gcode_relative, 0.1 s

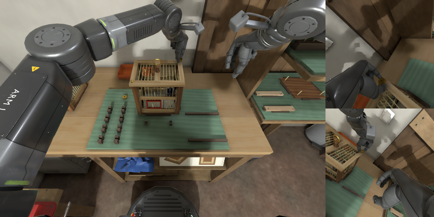R 460 -231 1128, 0 0 -100, 100 0 0, 30, tips 15 24 125, 24 69 125, 6 69 125, -10 40 66, -21 39 60. L 643 -76 1056, 0 0 -100, -88 48 0, 7, tips 19 -32 124, 15 -64 125, 7 -45 63, -10 -42 56, -22 -42 51. Base. Head 0 50. Camera 83 -2 1398, 62 0 -79, 0 -100 0

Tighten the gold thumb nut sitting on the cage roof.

T1 G91 G1 X0.0 Y0.0 Z0.0 A0.0 B0.0 C0.0 S30.0
T2 G91 G1 X0.0 Y0.0 Z0.0 A0.0 B0.0 C0.0 S0.0
